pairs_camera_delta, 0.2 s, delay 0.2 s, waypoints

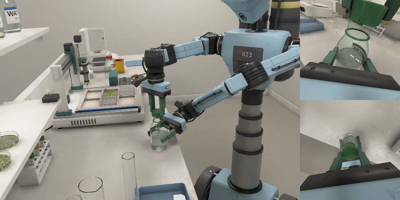R 30 42 1102, 6 93 35, -67 -22 71, 45. L 28 146 1133, -72 50 -48, -65 -24 72, 69. Camera 1459, -5 -93 -36

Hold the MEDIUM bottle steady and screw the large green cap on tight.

R: position x=+2 y=+3 z=+0 rotation rx=+0.4 ry=+0.4 rz=+0.3 grip=-10 | L: position x=+0 y=-1 z=-1 rotation rx=-0.2 ry=+0.3 rz=-0.3 grip=-10
